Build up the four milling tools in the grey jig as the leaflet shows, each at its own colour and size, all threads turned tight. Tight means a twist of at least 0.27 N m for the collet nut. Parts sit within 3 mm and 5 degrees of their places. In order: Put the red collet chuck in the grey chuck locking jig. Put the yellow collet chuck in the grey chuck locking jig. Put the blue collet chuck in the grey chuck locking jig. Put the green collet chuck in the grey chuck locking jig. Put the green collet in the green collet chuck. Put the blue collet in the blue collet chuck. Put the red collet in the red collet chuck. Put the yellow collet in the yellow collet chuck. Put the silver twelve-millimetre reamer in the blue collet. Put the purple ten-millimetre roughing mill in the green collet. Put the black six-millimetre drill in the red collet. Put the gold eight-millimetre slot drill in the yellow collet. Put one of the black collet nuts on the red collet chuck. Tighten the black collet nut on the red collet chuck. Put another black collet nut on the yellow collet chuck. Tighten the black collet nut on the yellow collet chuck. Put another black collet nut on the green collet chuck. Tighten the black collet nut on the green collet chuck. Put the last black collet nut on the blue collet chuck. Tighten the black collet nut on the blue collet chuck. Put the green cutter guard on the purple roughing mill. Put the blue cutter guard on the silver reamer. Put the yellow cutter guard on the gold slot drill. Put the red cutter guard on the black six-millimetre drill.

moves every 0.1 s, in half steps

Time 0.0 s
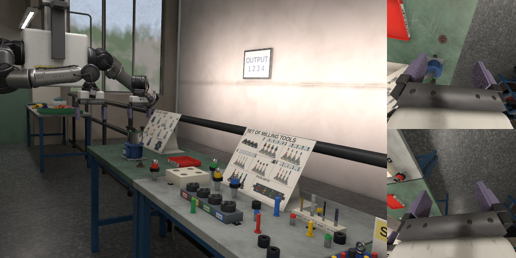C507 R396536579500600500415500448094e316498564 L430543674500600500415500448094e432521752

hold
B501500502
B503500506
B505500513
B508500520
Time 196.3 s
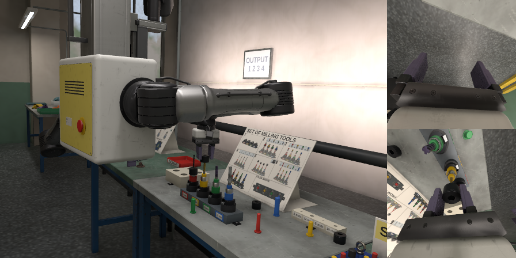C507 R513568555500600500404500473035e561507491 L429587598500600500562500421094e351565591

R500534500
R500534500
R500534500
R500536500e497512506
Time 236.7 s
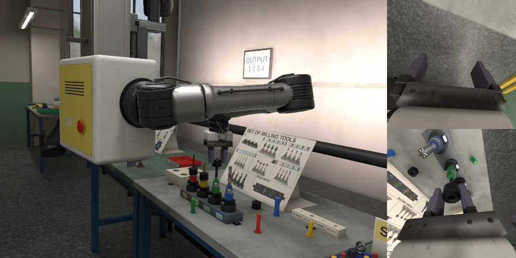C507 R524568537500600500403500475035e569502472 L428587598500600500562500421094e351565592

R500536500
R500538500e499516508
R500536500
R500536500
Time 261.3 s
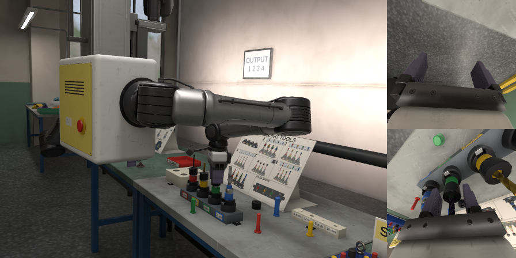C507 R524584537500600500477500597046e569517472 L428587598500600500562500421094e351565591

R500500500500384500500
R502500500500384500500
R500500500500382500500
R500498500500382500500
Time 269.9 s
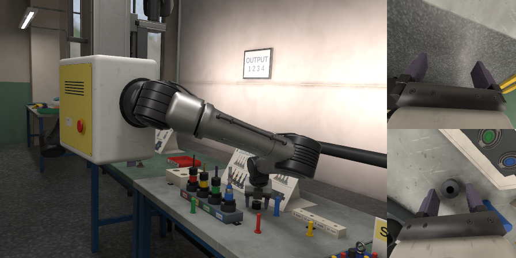C507 R564609545507593537598500482058e567541451 L428587598500600500562500421094e351565592

hold
R500500500500500500465
hold
hold
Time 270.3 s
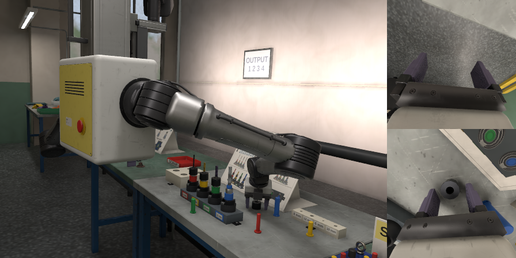C507 R564610545507593537598500482053e567542451 L428586598500600500562500421094e351565592

hold
hold
hold
hold
hold
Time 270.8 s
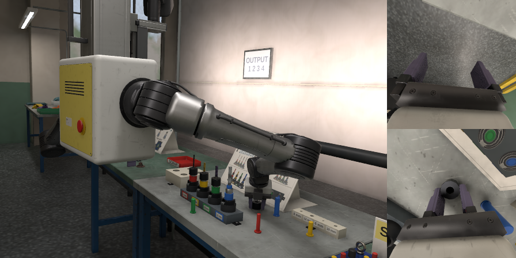C507 R564610545507593537598500482035e567542451 L428586598500600500562500421094e351565592

R500484500
R500466500500492500500e508474500
R498440500500468500500
R496418499500442500500
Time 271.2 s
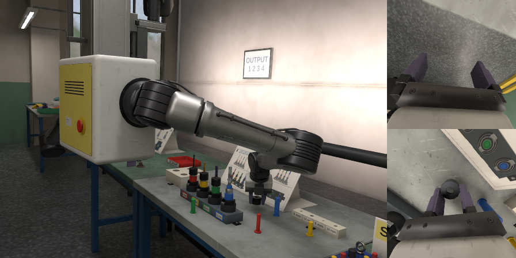C507 R564603545503593537600500492035e569537450 L428586598500600500562500421094e351565592

R493406497500422500500
R489406496500410500500
R487412493500404500500
R485416491500400500500
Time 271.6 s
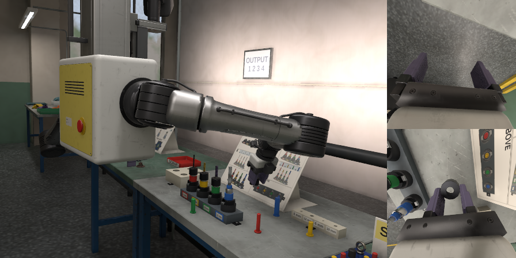C507 R562583544481593532585499552035e571526449 L428587598500600500562500421094e351565591

R484420489500400502500
R482424486498402502500e502466531
R481428484500400500500e501464537
R477430479500400500500e500466535
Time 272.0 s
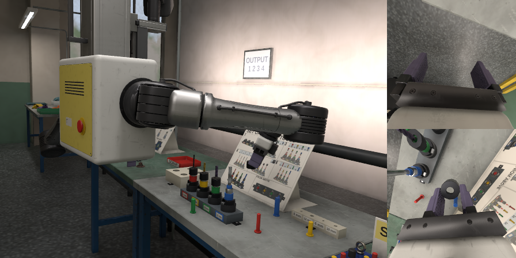C507 R558567541465593511528500596035e572519455 L429586598500600500562500421094e351565592

R472436474500406502500e499470528
R467446471498412500500e498474522
R462462466498420500500e499480518
R456476463498426500500e500484512
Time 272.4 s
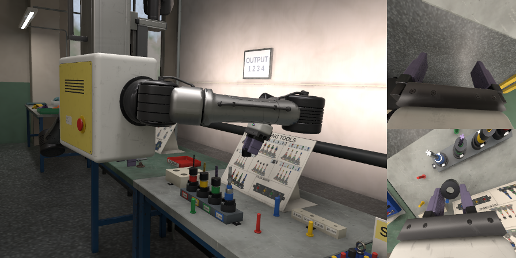C507 R551556535466593487464500593035e572513460 L428586598500600500562500421094e351565591

R445492455498424502500e499496506 Le499502504
R438500452500424502500e499500504
R443512457500436500500e500502500
R454522463498452500500
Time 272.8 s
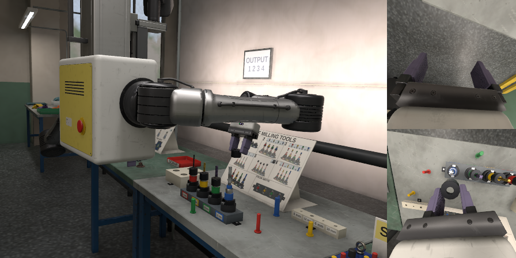C507 R539556526477593471422500563035e572513460 L428587599500600500562500421094e351565592

R472522476498472502500
R488522490500486502500
R496516497
R500510500
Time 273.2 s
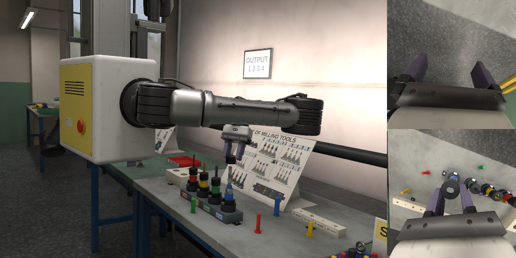C507 R535560522481593468414500551035e571516460 L428586598500600500562500421094e351565592

hold
R500502500
hold
hold
R500510502
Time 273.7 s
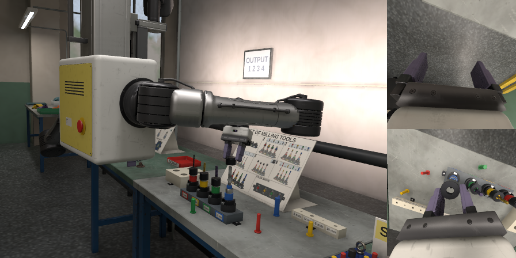C507 R535561522481593468414500551035e571516460 L428586598500600500562500421094e351565592

R500520502
R500530500
R500534500
R500538500
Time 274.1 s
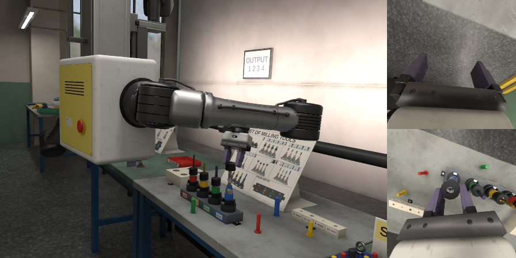C507 R535567523481593468414500551035e571520460 L428586598500600500562500421094e351565592

R500538500
R500536500500500498500
R500536500
R500538500
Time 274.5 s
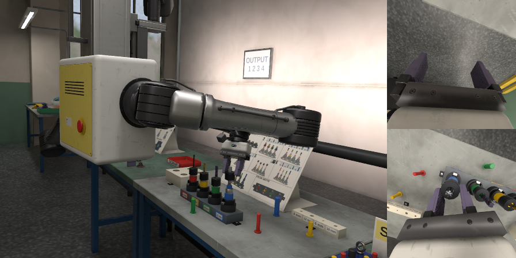C507 R535575523481593468414501551035e571524461 L428586598500600500562500421094e351565592

R500538500
R502532500e498510502
R502526500
R500518500
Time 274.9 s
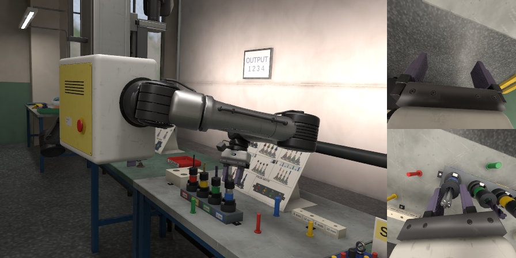C507 R535582523481593468414501551035e570527461 L428586598500600500562500421094e351565592

R500512500
hold
hold
R502502498500538500500
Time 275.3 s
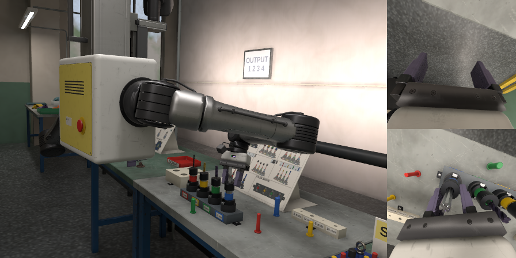C507 R535583522481593468414500551035e570528461 L428587598500600500562500421094e351565592

R505502495500576500500
R505502493500594500500
R505502493500594500500e504504438
R503502493500596500500e502500435
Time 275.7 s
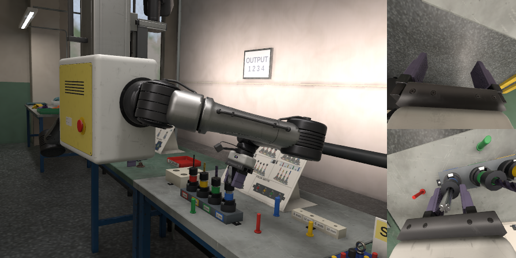C507 R536583521465593485460500592035e571530450 L428587598500600500562500421094e351565592

R501502492498594500500e500500435
R501502492498594500500
R500502492500594500500
R498502491498596500500
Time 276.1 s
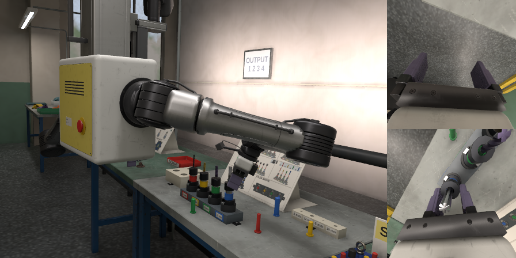C507 R536583520464593511528500596035e570530436 L428587598500600500562500421094e351565592

R497502493498596500500
R495502493500594500500
R495502495500594500500
R494502497500594502500e493508480
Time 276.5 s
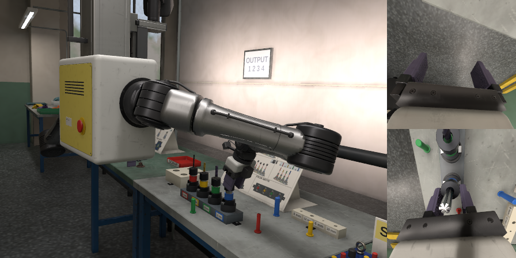C507 R535583518480593531583499556035e568532426 L428587598500600500562500421094e351565592

R493502497500594502500
R492502499500594502500
R492502500500594502500
R494502501500594502500
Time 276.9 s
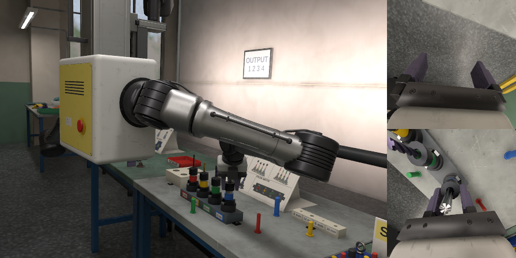C507 R534583518505593538599499489035e567537427 L428587598500600500562500421094e351565592

R493502503500594502500
R493502505500596502500e494544562
R495502505502594502500
R495502505502594502500
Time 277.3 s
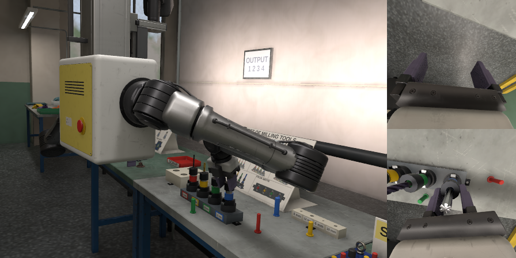C507 R532584519528593526569500428035e566546439 L428586599500600500562500421094e351565592

R497502507502594500500e490528573
R497502507502594500500e502492578
R499502508502588502511e509466571
R499502504502554502500e507472540
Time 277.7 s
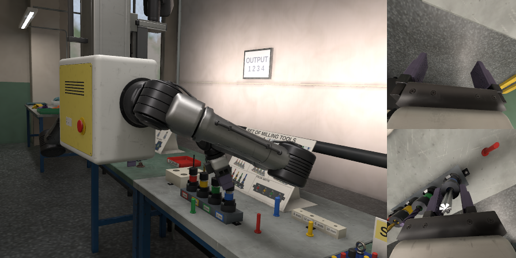C507 R532584520538593503508500400035e565546456 L429586599500600500562500421094e351565592

R500500502502520500500
hold
hold
hold
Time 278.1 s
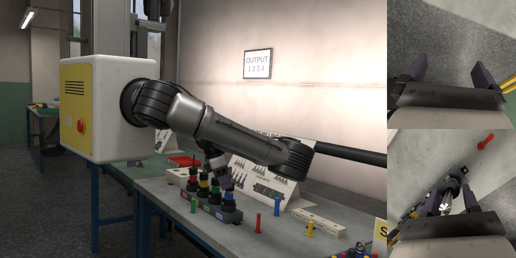C507 R532584520538593500499500400046e566545457 L429586598500600500562500421094e351565592

hold
hold
R501502496500454500500e518456479
R501502492500406500500
R506498489500390500500
